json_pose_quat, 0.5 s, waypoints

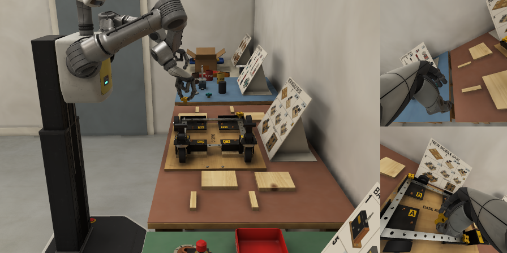R 480 20 1025, 1 1 -100, 94 -33 1, 21, tips 15 30 134, 26 69 135, 7 67 135, -11 46 60. L 427 482 1074, 5 1 -100, -94 -34 -5, 46, tips 13 -20 134, 25 -81 135, 7 -82 135, -11 -44 71. Base. Camera 557 -1805 1508, -3 94 -33, 100 3 -2
{"right": {"position": [0.480, 0.020, 1.025], "rotation": [0.001, 0.817, 0.577, 0.007], "gripper": 0.021, "thumb": [0.015, 0.030, 0.134], "index": [0.026, 0.069, 0.135], "middle": [0.007, 0.067, 0.135], "ring": [-0.011, 0.046, 0.060]}, "left": {"position": [0.427, 0.482, 1.074], "rotation": [0.018, -0.819, 0.573, -0.018], "gripper": 0.046, "thumb": [0.013, -0.020, 0.134], "index": [0.025, -0.081, 0.135], "middle": [0.007, -0.082, 0.135], "ring": [-0.011, -0.044, 0.071]}, "base": [0.000, 0.000, 0.000]}

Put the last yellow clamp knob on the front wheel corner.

{"right": {"position": [0.481, 0.019, 1.025], "rotation": [0.000, 0.817, 0.577, 0.007], "gripper": 0.006, "thumb": [0.011, 0.045, 0.130], "index": [0.024, 0.059, 0.132], "middle": [0.007, 0.062, 0.134]}, "left": {"position": [0.427, 0.481, 1.074], "rotation": [0.017, -0.814, 0.580, -0.016], "middle": [0.006, -0.082, 0.135], "ring": [-0.011, -0.044, 0.070]}, "base": [-0.058, 0.104, 0.002]}
